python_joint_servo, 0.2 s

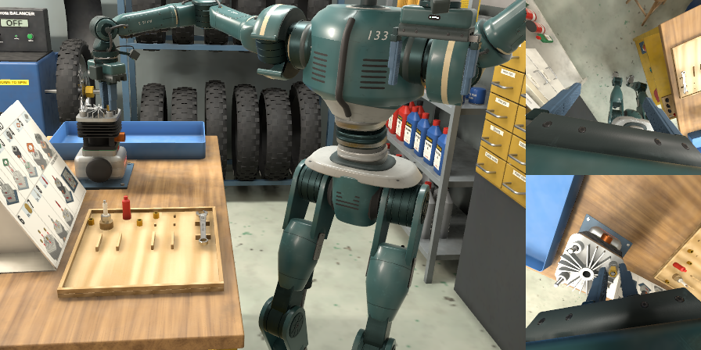R joints 69 117 -80 89 -81 82 -19, 191 -669 231, -1 0 -100, 14 99 0, 22. L joints -16 135 42 114 -44 87 -134, 345 233 440, 0 0 -100, 0 -100 0, 110. Torso joints 458. Base. Camera 1278 451 617, -81 -46 -36, -51 86 3
right.servo_j([1.207, 2.034, -1.393, 1.553, -1.410, 1.434, -0.334])
right.gripper.move(0.022)
left.servo_j([-0.276, 2.354, 0.727, 1.992, -0.764, 1.520, -2.340])
left.gripper.move(0.110)
torso.move(0.458)
base.move(0.000, 0.000, 0.000)

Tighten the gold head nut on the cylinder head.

right.servo_j([1.208, 2.035, -1.387, 1.549, -1.405, 1.442, -0.847])
left.servo_j([-0.274, 2.355, 0.729, 1.987, -0.760, 1.526, -2.341])
torso.move(0.456)
